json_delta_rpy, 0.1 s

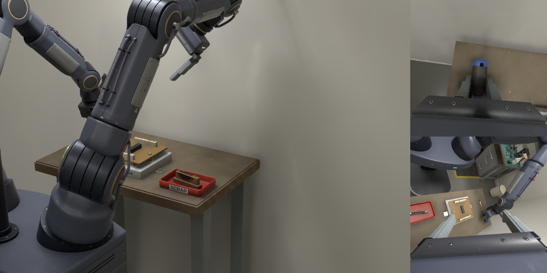R 486 -89 314, -26 66 -70, 17 75 64, 110. L 591 190 19, 41 2 -91, 5 -100 0, 33. Base. Camera -914 -1062 769, 80 48 -37, 52 -86 0

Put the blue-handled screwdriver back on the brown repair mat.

{"left": {"grip": 0.52}}
